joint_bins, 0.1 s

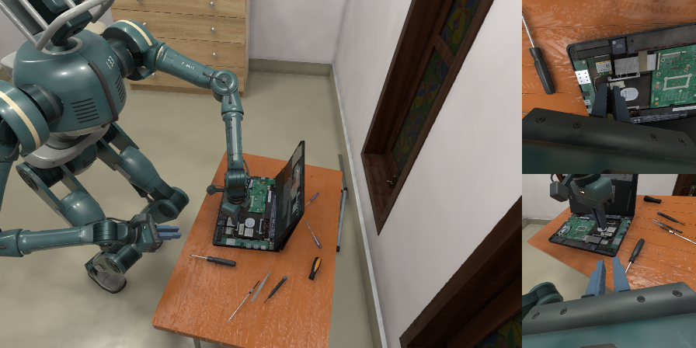R joints -3 40 -34 114 -126 28 -27, 393 -85 134, 52 71 -48, 80 -60 -1, 14. L joints 79 14 -119 67 91 -57 57, 506 92 70, 0 0 -100, -2 100 0, 9. Torso joints 238. Base. Camera 894 -559 1069, -30 64 -71, 88 47 5

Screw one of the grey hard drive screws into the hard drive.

128 128 127 127 129 127 127 31 128 128 126 127 130 129 173 0 129 128 128 128
